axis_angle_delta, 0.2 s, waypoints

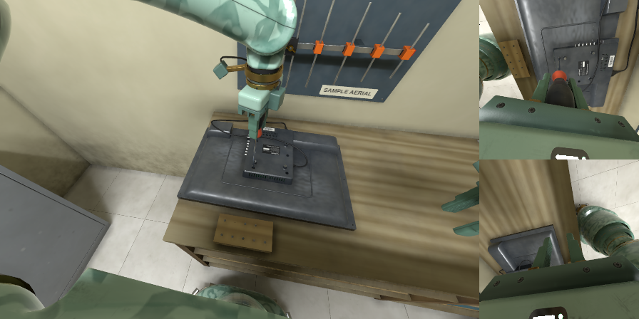R 355 -329 967, -1 1 -100, -100 0 1, 30. L 511 35 962, 0 -1 -100, 95 -32 1, 35. Base. Head 11 53. Camera 184 15 1261, 59 12 -80, 20 -98 0

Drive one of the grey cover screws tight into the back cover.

right position: 0.0 0.0 0.0; rotation: 0.96 -0.20 -0.19 0.9
left position: 0.2 0.0 -0.2; rotation: -0.16 0.32 -0.93 0.6; gripper: 0.0
base: 0.0 0.0 0.0
head: -0.3 -0.5
